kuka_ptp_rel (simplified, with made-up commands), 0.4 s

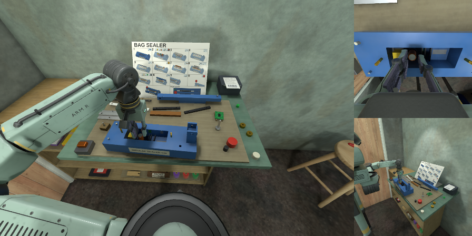R joints -85 98 74 125 -106 -98 -35, 577 134 85, 0 0 -100, -14 -99 0, 24. Torso joints 610. Base. Camera 236 -3 520, 69 -2 -73, -4 -100 0

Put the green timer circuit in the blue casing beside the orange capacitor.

PTP_REL {A1 8.02, A2 4.61, A3 -2.25, A4 -5.70, A5 -8.47, A6 1.50, A7 -17.97}
GRIP(64.4)
